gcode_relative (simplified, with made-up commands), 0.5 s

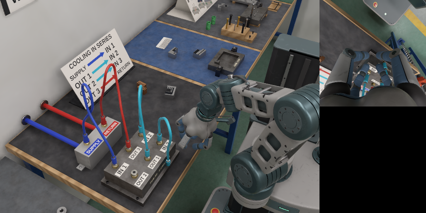R 129 -258 964, -5 -28 -96, 99 -17 0, 34, tips 0 -26 157, 26 0 158, 0 26 157, -27 0 157. Base. Camera 836 32 1833, -63 -36 -69, -50 87 0

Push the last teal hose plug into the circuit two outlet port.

G91 G1 X78.3 Y20.3 Z24.4 A-18.8 B0.3 C-4.5 S34.3
